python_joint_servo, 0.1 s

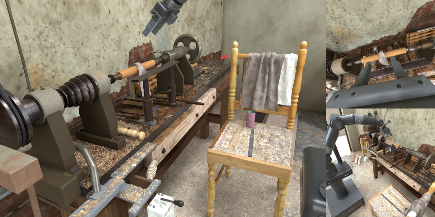R joints -60 30 25 75 -6 33 -8, 199 772 1147, 0 71 -70, 100 -1 0, 56. Camera -588 290 1206, 80 46 -38, 47 -88 -6
arm.servo_j([-1.047, 0.518, 0.442, 1.304, -0.108, 0.578, -0.146])
arm.gripper.move(0.056)

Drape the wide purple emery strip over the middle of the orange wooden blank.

finish()
